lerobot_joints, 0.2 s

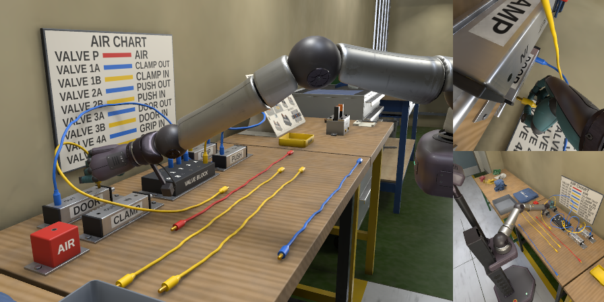R joints -36 80 -34 47 -8 -13 -38, 857 286 76, 87 -34 -37, 34 94 -7, 3, tips 18 33 106, 18 58 108, 7 45 63, -10 43 55, -22 42 51. Torso joints 719. Base. Camera 126 968 366, 46 -86 -24, -88 -47 -2
{"j1.pos": -35.8, "j2.pos": 80.3, "j3.pos": -33.7, "j4.pos": 46.7, "j5.pos": -7.7, "j6.pos": -13.0, "j7.pos": -37.6, "grip.pos": 3, "thumb_x.pos": 17.7, "thumb_y.pos": 33.5, "thumb_z.pos": 106.3, "index_x.pos": 18.5, "index_y.pos": 57.9, "index_z.pos": 107.7, "middle_x.pos": 6.7, "middle_y.pos": 44.8, "middle_z.pos": 62.5, "ring_x.pos": -9.7, "ring_y.pos": 43.2, "ring_z.pos": 55.5, "little_x.pos": -22.0, "little_y.pos": 41.8, "little_z.pos": 50.6, "t1.pos": 719.2, "forward.pos": 0.0, "left.pos": 0.0, "turn_left.pos": 0.0}

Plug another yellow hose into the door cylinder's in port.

{"j1.pos": -36.0, "j2.pos": 80.6, "j3.pos": -34.1, "j4.pos": 46.7, "j5.pos": -7.1, "j6.pos": -13.2, "j7.pos": -37.6, "grip.pos": 0, "thumb_x.pos": 18.1, "thumb_y.pos": 40.6, "thumb_z.pos": 103.1, "index_x.pos": 19.5, "index_y.pos": 50.3, "index_z.pos": 103.7, "middle_x.pos": 6.7, "middle_y.pos": 44.5, "middle_z.pos": 63.1, "ring_x.pos": -9.8, "ring_y.pos": 43.5, "ring_z.pos": 55.3, "little_x.pos": -21.5, "little_y.pos": 41.3, "little_z.pos": 51.3, "t1.pos": 719.2, "forward.pos": 0.0, "left.pos": -0.2, "turn_left.pos": 0.0}
